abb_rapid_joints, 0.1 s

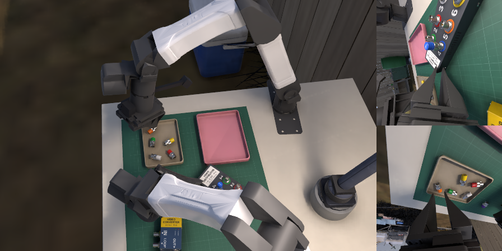R joints 12 24 90 54 84 -28, 437 -225 869, 16 13 -98, -65 76 0, 23. L joints 34 43 80 52 39 7, 324 -44 854, -39 -67 -63, 31 55 -78, 13. Camera 364 369 1719, -2 -56 -83, -100 4 0
T_ROB_R: MoveAbsJ [11.9,24.4,90.3,54.5,84.5,-27.9], vmax, fine, tool0;
T_ROB_R: g_MoveTo 23.1;
T_ROB_L: MoveAbsJ [34.4,43.0,79.8,51.7,39.4,7.1], vmax, fine, tool0;
T_ROB_L: g_MoveTo 13.4;

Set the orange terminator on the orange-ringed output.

T_ROB_R: MoveAbsJ [11.8,24.5,90.7,53.9,84.0,-28.8], vmax, fine, tool0;
T_ROB_L: g_MoveTo 13.3;
